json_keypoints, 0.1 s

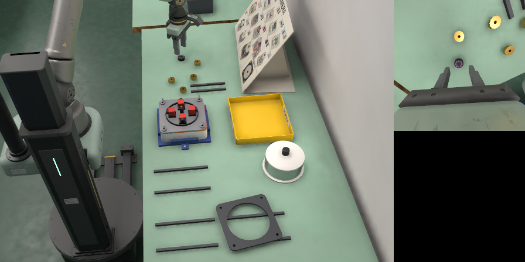R 331 -419 858, 0 0 -100, -87 49 0, 46. Base. Camera -1079 -398 1912, 67 -3 -74, -8 -100 -3
{"arm": {"points": [331.2, -419.0, 978.0, 359.5, -434.9, 857.9, 302.2, -402.8, 858.1]}, "base": [0.0, 0.0, 0.000]}

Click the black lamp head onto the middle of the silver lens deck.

{"arm": {"points": [330.9, -418.9, 974.0, 359.5, -434.9, 854.0, 302.2, -402.7, 854.0]}}
